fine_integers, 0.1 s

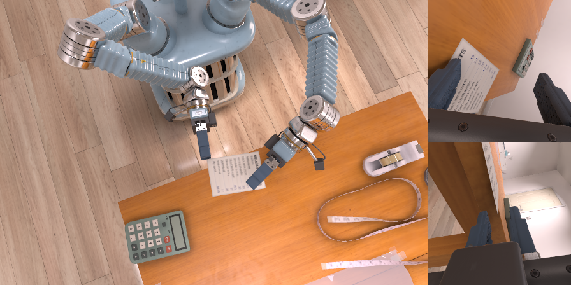R 596 -130 752, 98 -20 0, 0 0 100, 27. L 714 -26 806, 35 -79 -50, 21 -45 87, 93. Camera 785 -173 1704, -22 8 -97, 36 93 0
59596,-12976,75219,13027,10593,10533,2651,71371,-2612,80634,20573,4408,2486,9333

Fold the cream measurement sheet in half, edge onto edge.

61001,-13173,75150,13021,10599,10534,2369,71409,-2602,80366,20613,4419,2469,9400
